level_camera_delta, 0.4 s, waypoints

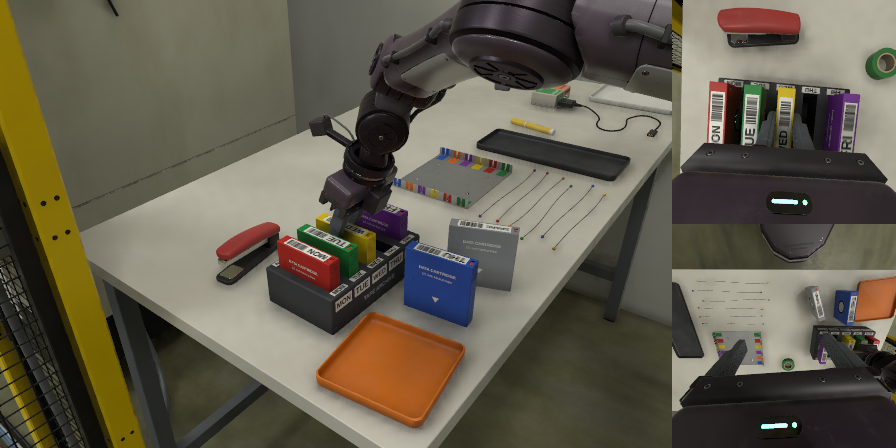R 257 238 828, 0 100 0, -57 0 -82, 110. L -7 452 748, -28 93 25, 65 0 76, 22. Camera 550, -2 51 86, 100 4 0

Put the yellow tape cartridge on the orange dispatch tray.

R500500500 L500487499500500500478
